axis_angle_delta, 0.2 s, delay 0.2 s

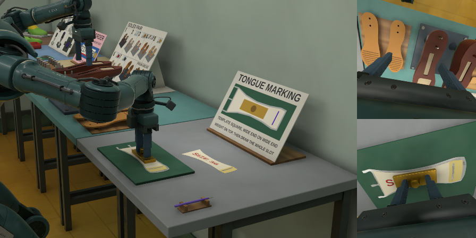R 415 -275 33, 0 -1 -100, 2 -100 1, 40. L 427 273 205, 0 0 -100, 0 100 0, 110. Base. Camera -181 -1582 582, 46 84 -30, 88 -48 1

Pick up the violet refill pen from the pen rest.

right position: -0.2 -1.7 3.3; rotation: 0.14 -0.99 0.02 2.5
left position: 0.0 0.0 0.0
base: 0.0 0.0 0.0
